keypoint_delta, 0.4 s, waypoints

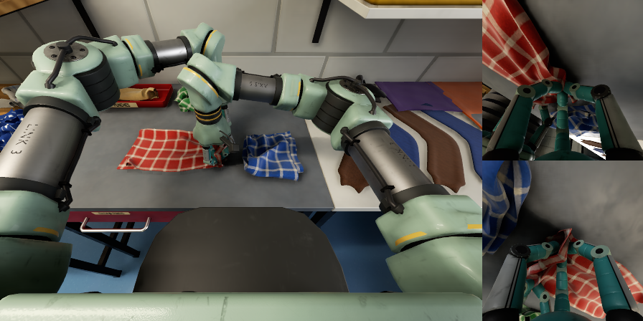R -73 415 339, 0 100 0, -98 0 -19, 6, tips 0 -14 143, 8 5 142, -9 3 141. L -74 399 427, 4 94 -33, 14 32 94, 2, tips 0 9 143, 8 -5 142, -7 -4 141. Base. Head 0 52. Camera 1207, 0 79 62, 100 0 0

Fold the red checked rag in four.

R500504499494500499505500501t500505499i493496497m508497498 L500500501501505512498496488t500482488i475514480m523514481 B500501500
